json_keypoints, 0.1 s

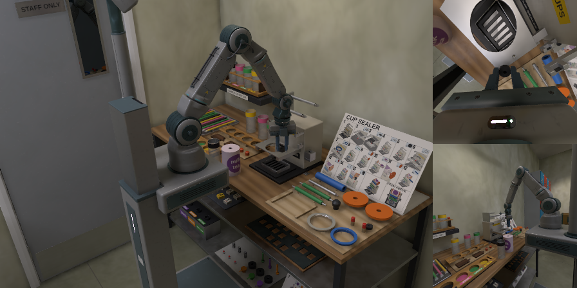R 497 -77 924, -1 -1 -100, 84 -55 0, 25. Base. Camera -618 -1255 1785, 49 75 -46, 82 -57 -7
{"arm": {"points": [497.4, -76.3, 1044.4, 477.7, -64.6, 924.4, 515.7, -89.5, 924.4]}, "base": [0.0, 0.0, 0.000]}

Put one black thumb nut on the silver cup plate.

{"arm": {"points": [510.5, -15.9, 1051.3, 495.2, -8.4, 931.3, 525.7, -23.4, 931.3]}, "base": [0.1, 0.0, 0.000]}
